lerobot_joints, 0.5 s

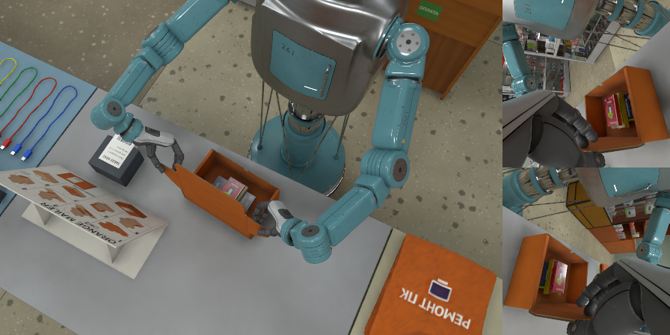R joints 65 24 -35 59 93 -96 -124, 569 -156 1038, 40 42 -82, -73 69 0, 19, tips 15 29 125, 21 64 125, 4 62 125. L joints 66 23 -37 57 94 -96 -125, 570 147 1037, 39 -42 -82, 74 68 0, 15, tips 15 -30 125, 21 -59 126, 4 -62 126. Torso joints 372. Base. Camera 835 305 2170, -32 -22 -92, -54 84 -1
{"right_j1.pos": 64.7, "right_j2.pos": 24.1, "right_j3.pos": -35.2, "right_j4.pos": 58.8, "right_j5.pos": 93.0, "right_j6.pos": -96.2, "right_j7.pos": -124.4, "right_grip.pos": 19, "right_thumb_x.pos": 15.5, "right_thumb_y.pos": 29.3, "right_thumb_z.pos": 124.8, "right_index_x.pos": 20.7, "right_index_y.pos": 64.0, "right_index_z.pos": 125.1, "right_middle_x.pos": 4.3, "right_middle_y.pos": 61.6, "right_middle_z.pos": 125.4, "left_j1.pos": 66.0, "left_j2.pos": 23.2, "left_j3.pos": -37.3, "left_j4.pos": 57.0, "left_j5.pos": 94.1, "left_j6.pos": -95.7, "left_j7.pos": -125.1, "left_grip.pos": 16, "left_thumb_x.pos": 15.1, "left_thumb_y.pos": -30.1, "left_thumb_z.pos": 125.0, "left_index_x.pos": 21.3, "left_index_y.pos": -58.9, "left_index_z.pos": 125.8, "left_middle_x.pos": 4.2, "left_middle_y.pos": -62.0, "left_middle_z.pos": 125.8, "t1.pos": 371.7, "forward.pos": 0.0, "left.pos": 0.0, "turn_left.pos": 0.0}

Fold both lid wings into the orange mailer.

{"right_j1.pos": 58.3, "right_j2.pos": 28.1, "right_j3.pos": -33.2, "right_j4.pos": 73.0, "right_j5.pos": 91.5, "right_j6.pos": -89.7, "right_j7.pos": -112.2, "right_grip.pos": 15, "right_thumb_x.pos": 15.5, "right_thumb_y.pos": 28.8, "right_thumb_z.pos": 123.8, "right_index_x.pos": 20.7, "right_index_y.pos": 54.6, "right_index_z.pos": 125.1, "right_middle_x.pos": 4.3, "right_middle_y.pos": 60.0, "right_middle_z.pos": 124.7, "left_j1.pos": 59.6, "left_j2.pos": 27.4, "left_j3.pos": -35.3, "left_j4.pos": 71.7, "left_j5.pos": 92.6, "left_j6.pos": -89.0, "left_j7.pos": -112.6, "left_grip.pos": 0, "left_thumb_x.pos": 16.3, "left_thumb_y.pos": -45.3, "left_thumb_z.pos": 121.1, "left_index_x.pos": 20.3, "left_index_y.pos": -47.7, "left_index_z.pos": 122.9, "left_middle_x.pos": 4.2, "left_middle_y.pos": -56.2, "left_middle_z.pos": 123.9, "t1.pos": 371.7, "forward.pos": 0.0, "left.pos": 0.2, "turn_left.pos": 0.0}
